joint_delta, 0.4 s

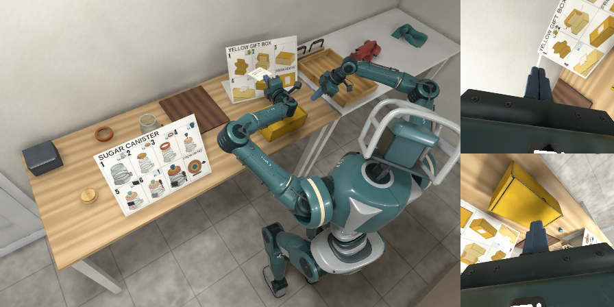R joints 116 38 -107 89 120 -67 -24, 528 -108 248, 15 40 -90, -94 34 0, 0. L joints 120 37 -113 114 26 -67 -158, 601 124 352, 99 -3 -16, -16 -20 -97, 0. Torso joints 344. Base. Camera -230 644 1159, 52 -25 -82, -34 -94 7

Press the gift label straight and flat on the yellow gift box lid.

R444425523338506471421501 L432414478508435412558500 B500500500
